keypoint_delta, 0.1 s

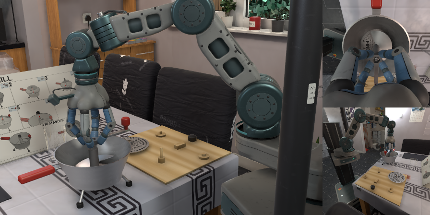R -200 393 936, 0 100 0, 7 0 100, 25, tips 0 -22 157, 22 0 157, 0 22 157, -22 0 157. Camera 550, -1 31 95, 100 3 0

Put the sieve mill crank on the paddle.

R501503499500500516498500486t500520489i468500480m501467479r531500479
